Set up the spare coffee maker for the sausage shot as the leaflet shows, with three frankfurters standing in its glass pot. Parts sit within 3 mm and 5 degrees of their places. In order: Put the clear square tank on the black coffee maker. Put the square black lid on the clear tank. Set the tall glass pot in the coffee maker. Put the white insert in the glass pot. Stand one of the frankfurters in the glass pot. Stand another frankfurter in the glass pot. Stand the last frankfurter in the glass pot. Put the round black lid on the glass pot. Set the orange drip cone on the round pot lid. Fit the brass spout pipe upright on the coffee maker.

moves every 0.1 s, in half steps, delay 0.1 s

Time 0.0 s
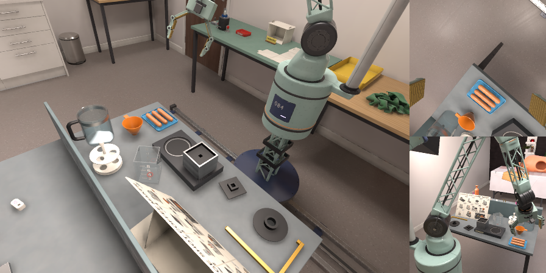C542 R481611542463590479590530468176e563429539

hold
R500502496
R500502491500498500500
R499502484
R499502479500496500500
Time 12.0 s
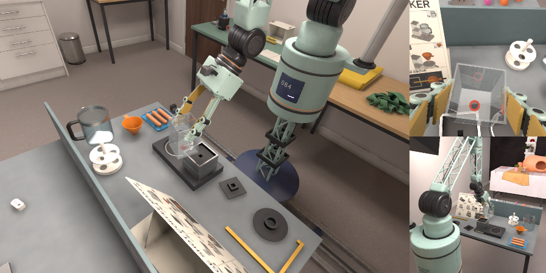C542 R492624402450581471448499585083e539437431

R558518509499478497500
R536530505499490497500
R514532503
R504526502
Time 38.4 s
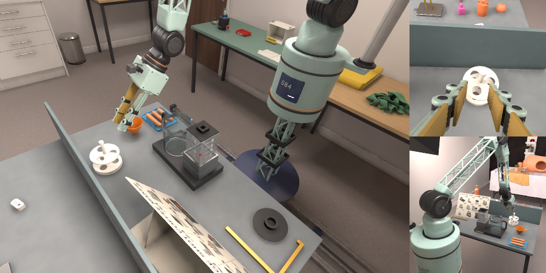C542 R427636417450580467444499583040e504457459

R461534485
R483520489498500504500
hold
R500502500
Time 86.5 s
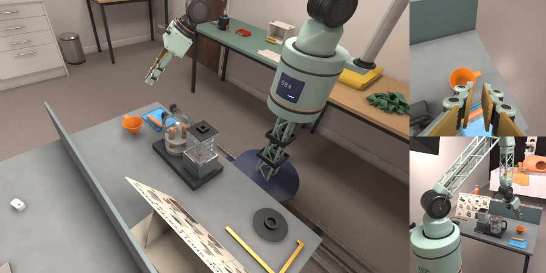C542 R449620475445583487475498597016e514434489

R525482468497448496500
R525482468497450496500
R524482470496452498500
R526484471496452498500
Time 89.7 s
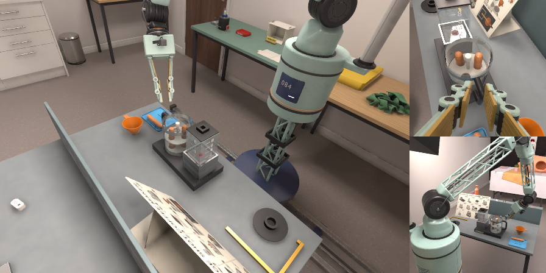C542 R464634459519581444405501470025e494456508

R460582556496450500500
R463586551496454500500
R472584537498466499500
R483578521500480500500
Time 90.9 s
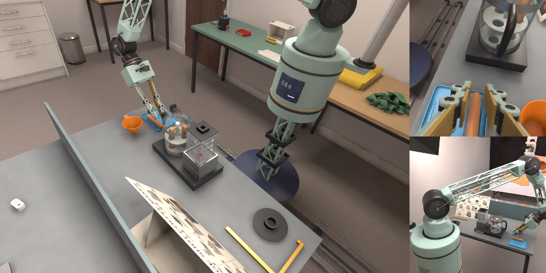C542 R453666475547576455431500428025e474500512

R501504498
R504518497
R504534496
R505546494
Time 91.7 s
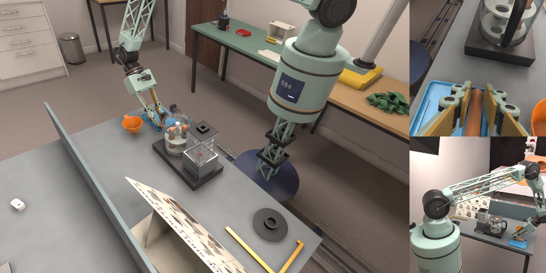C542 R454677473547576455431501428025e471509511

R500502500
hold
R500500500499500502491
hold
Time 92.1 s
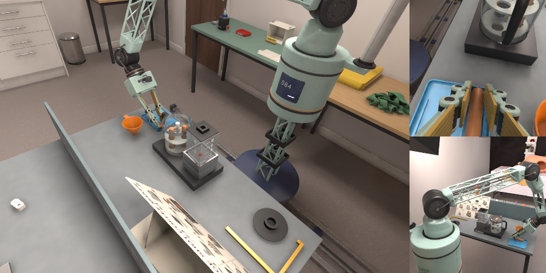C542 R455679473546576455430500428025e471510511

hold
R497500501500500500497
hold
R500500500
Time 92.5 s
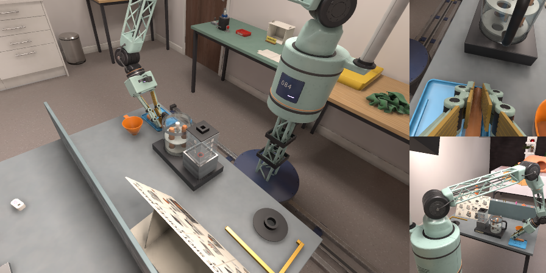C542 R455679473546577455431500428014e471510511

hold
hold
hold
R497488501502502501505
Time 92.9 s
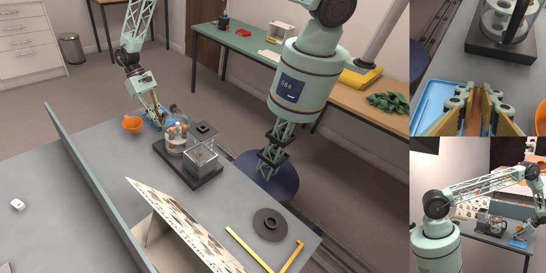C542 R455679473546577455431500428014e471510511

R496472504
R490452511502500501500
R482440518504500502500
R473434527504500504500
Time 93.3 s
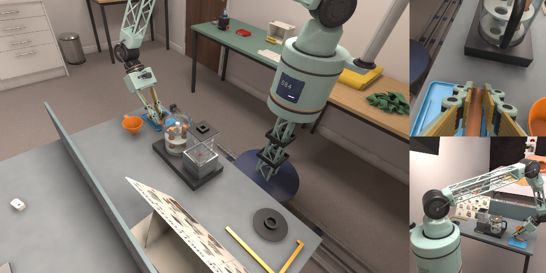C542 R454674474545577455430500429019e473504512

R467438535504498504500
R457448541504498504500
R452460547507498504500
R450474551505500503500
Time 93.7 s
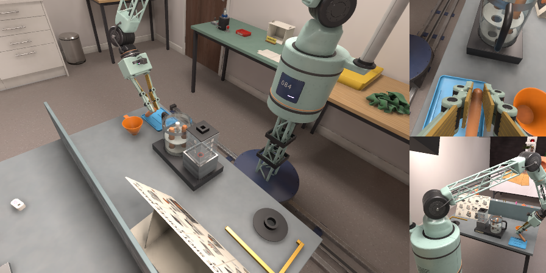C542 R446660481542581458430499429019e476493515

R449486548503500504500
R461496538
R474500525502500501500
R487504512
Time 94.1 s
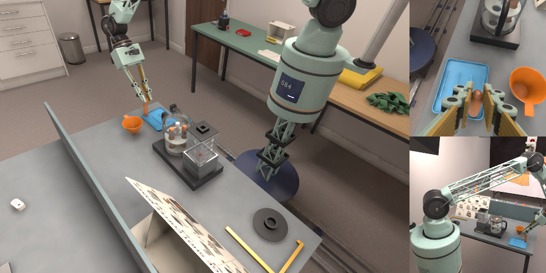C542 R436655491540583460430499428019e476494521

hold
hold
R501500498502500501497
hold
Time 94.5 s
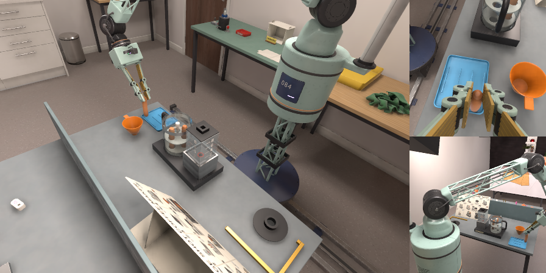C542 R434656493540583461430500428019e476495521

R500500500500500500500
hold
hold
hold
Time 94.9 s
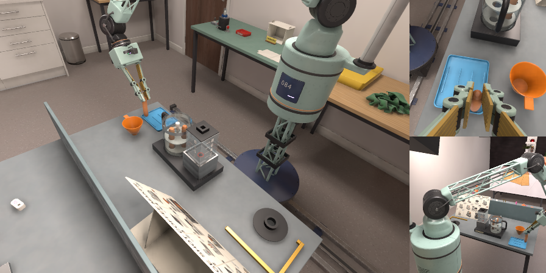C542 R434656493540583461430500428017e476495521

R500494500
R501484498
R503464495
R507444490500502500500
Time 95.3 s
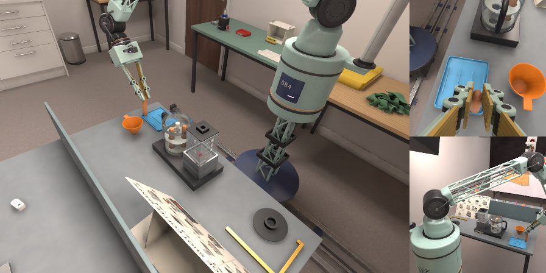C542 R434654493540583461430500428017e476493521

R516422481500506500500
R526406471500512500500
R534400459500520500500
R543398450499526497500
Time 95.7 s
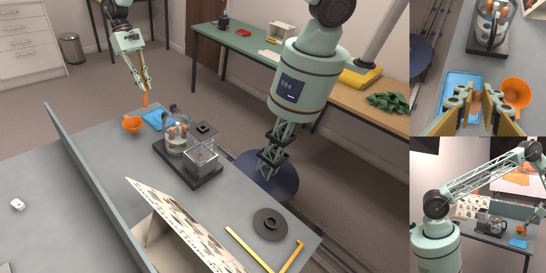C542 R438636487536584459425499434017e482477519

R551402443497530496500
R555410436497534496500
R560418429497538496500
R563426424497538496500
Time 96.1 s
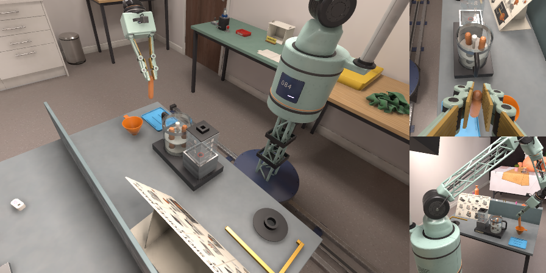C542 R450615474524584451411499455017e497452515

R567438420497536496500
R572450415497534496500
R574466412497530496500
R573480413497526496500
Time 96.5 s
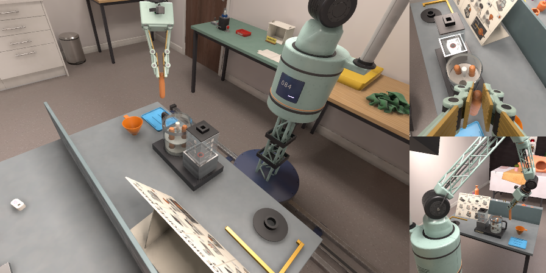C542 R463604459511584446402499478017e513431507

R563500424499518497500
R554514438498510499500
R537526458496504498500
R519530476
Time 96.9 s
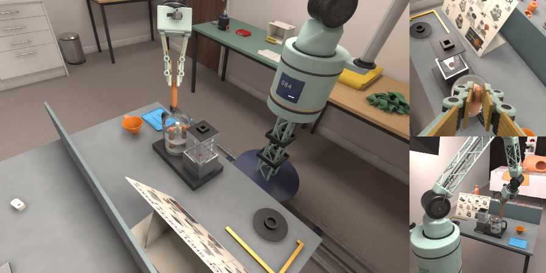C542 R478603442502584445400499494017e522424496

R508526488
R502520496
hold
R500502500
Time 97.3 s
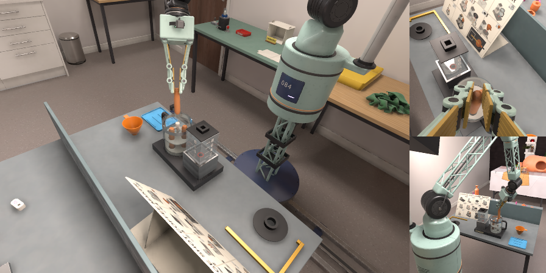C542 R480608439503583444400499494017e519428493

hold
hold
hold
hold
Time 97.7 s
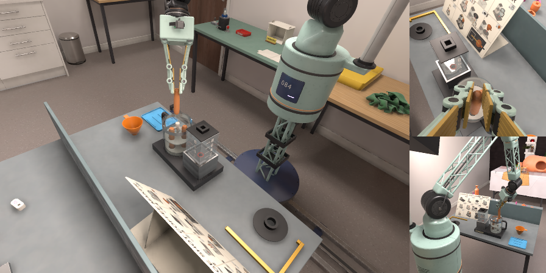C542 R480609439503583444400500493017e518428493

hold
hold
R500512500
R499528497498500499500
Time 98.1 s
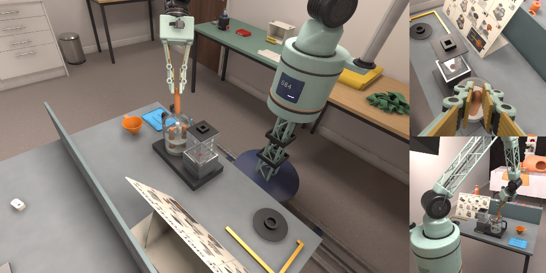C542 R480608439503583444400500493017e518428493

R498544495496500498500
R498552495494500499500
R499554497
R498552499
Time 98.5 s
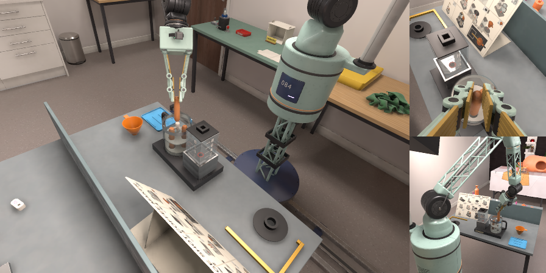C542 R479619438504581442400501493017e511436493

R500544500
R502532501
R499516502
hold
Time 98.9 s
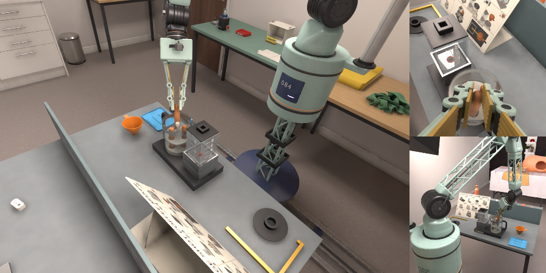C542 R479627438504581441400501493017e504444492

R500500500
hold
hold
hold
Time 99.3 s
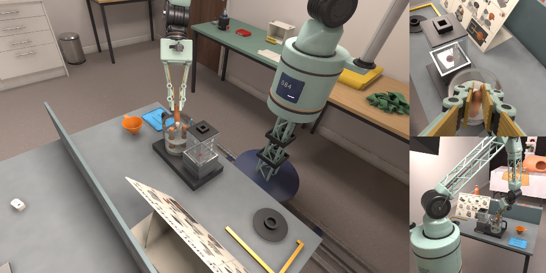C542 R479628438504581441400500494017e504444492

hold
hold
hold
hold
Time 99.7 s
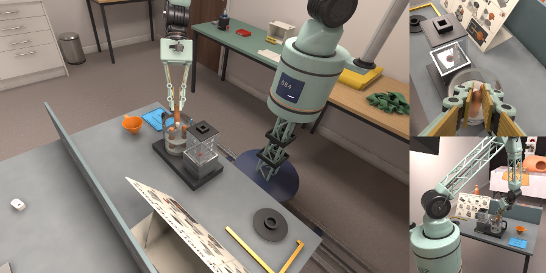C542 R479628438504581442400500494017e504444492

hold
hold
hold
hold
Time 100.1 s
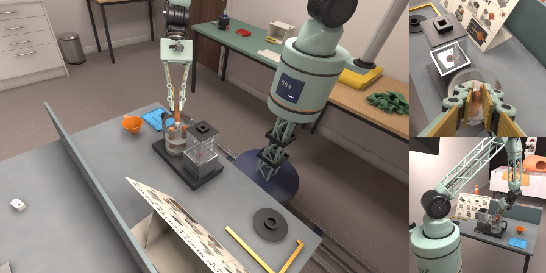C542 R479628438504581442400500494017e504444492

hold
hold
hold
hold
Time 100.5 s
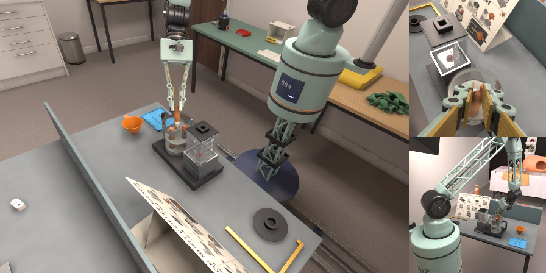C542 R479628438504581442400500494017e504444492

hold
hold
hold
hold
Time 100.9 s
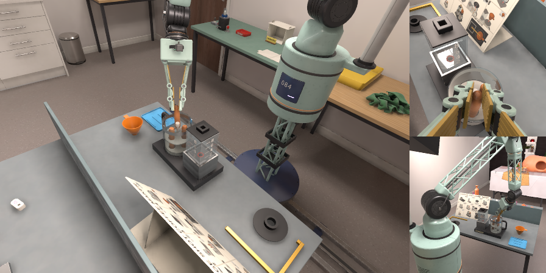C542 R479628438504581442400500494017e504444492

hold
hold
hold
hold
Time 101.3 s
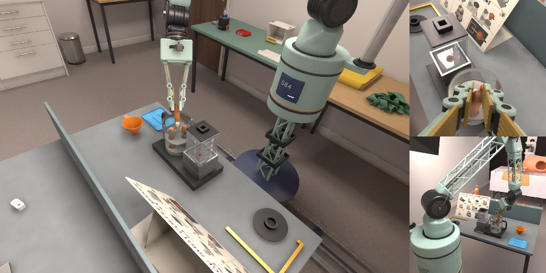C542 R479628438504581442400500494017e504444492

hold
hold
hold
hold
R500500500497500501500
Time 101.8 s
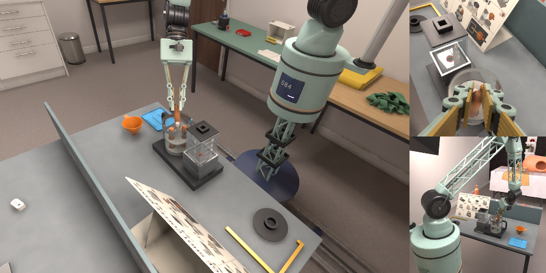C542 R479628438504581442400500494017e504444492

R500500500495500502500
R500502500494500504500
R500502500492500503500
R502500501492500503500
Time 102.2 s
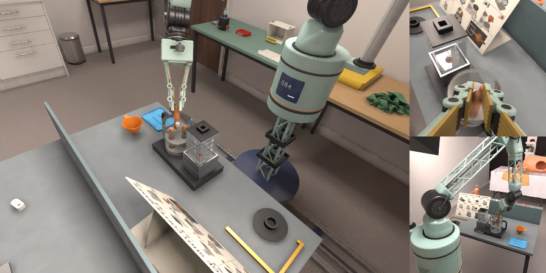C542 R479628438503579439400498493017e503445493

hold
R500500500497500501500
R498500499
hold
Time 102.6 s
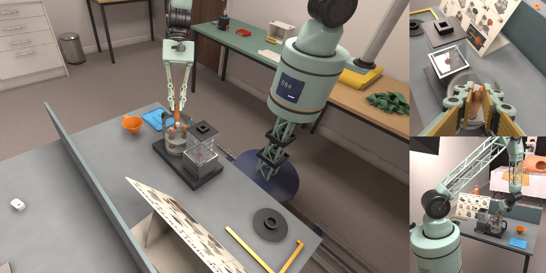C542 R479628438502577436400497493017e501447495

hold
hold
hold
hold
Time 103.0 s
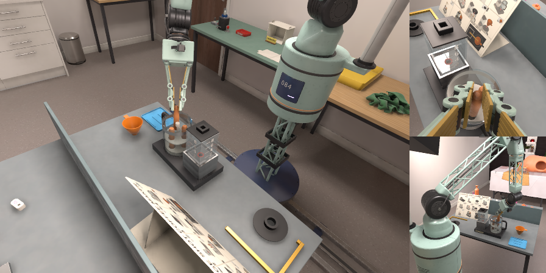C542 R479628438502577436400497493017e501447495

hold
R500502496
R499504493
R498508495
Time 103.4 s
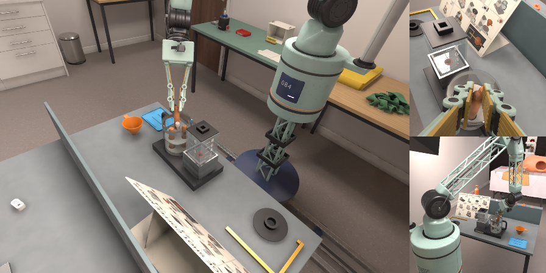C542 R479628438502577436400497493017e501447495

R500510500
R502514501
R502516501
R500516500
